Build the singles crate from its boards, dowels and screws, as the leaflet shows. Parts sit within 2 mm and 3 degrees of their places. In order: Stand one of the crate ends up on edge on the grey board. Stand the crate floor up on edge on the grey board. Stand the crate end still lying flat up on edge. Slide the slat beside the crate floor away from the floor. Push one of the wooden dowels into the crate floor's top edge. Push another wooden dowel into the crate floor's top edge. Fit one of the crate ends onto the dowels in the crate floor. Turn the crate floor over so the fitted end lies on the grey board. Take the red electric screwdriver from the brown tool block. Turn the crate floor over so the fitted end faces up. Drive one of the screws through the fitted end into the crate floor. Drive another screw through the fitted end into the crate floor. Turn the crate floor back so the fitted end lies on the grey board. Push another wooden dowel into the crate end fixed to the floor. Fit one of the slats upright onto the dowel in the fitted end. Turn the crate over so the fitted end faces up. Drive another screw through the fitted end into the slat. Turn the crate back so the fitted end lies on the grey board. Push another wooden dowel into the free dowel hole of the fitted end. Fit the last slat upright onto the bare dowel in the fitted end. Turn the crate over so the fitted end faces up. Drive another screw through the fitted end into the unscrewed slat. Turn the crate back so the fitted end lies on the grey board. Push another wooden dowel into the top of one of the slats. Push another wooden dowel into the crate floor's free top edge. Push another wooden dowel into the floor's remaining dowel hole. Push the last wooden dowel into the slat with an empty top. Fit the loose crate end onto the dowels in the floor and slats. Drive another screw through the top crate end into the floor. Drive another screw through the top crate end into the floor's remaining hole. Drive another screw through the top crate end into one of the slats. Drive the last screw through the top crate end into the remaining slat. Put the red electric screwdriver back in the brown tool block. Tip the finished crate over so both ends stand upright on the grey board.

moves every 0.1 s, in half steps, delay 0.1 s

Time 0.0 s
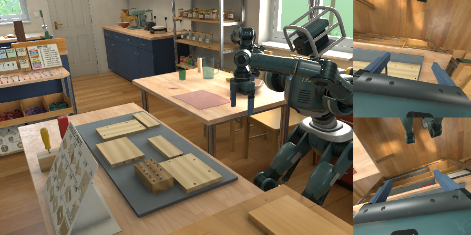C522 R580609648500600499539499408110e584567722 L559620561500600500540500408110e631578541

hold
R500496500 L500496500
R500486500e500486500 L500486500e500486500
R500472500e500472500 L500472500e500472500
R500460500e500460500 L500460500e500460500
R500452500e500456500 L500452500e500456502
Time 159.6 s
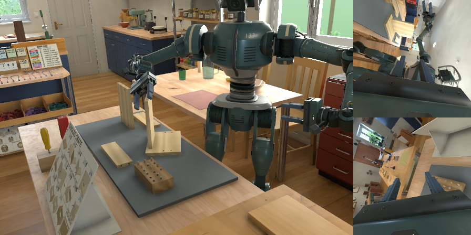C522 R458599539503544410432567530066e443588661 L587606519424506564497400505036e660569544

R424502524512542450500
R426506534510546450500
R429510546506548451500
R430514553504548453500
R433516561502550455500
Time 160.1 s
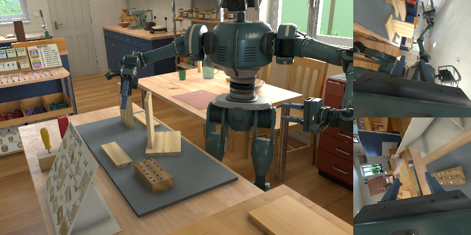C522 R439599546492553416486583554066e442583667 L587606519424506564497400505036e660569544

R434520565500552456500
R436522569499552458500
R437524573497554458500
R439526572495554460500
R441528574491556461500
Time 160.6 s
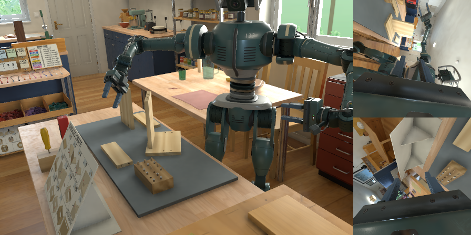C522 R421605564476558423544578545066e443562680 L587606519424506564497400505036e660570544

R443530574489558463500
R443532572487558463500
R444534568483558466500
R445536562482560468500
R447538555480560472500
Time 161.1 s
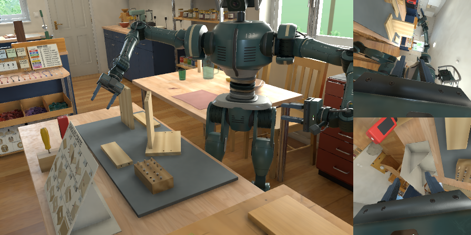C522 R406613583459561433581559504066e447548686 L588606519424506564497400505036e660569544

R446542549478560473500
R447544541477560475500
R448548531475560477500
R448554521473560479500
R449558511471560482500
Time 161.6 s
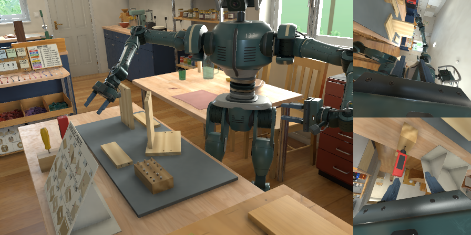C522 R392624595441561447579533449066e446555687 L588606519424506564497400505036e660569544

R449564497470558486500
R450566484468556488500
R457560479473546491500
R467548480479534495500
R482526488488520498500
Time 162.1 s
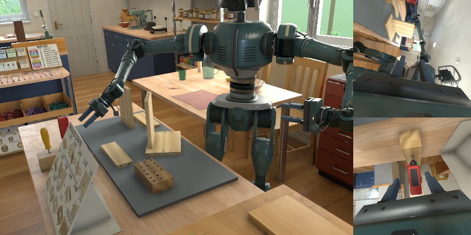C522 R378642593426558466544504410066e442575673 L587606519424506564497400505036e660569544

R493508495
R500500500
hold
R500502498
R489502493500498500500
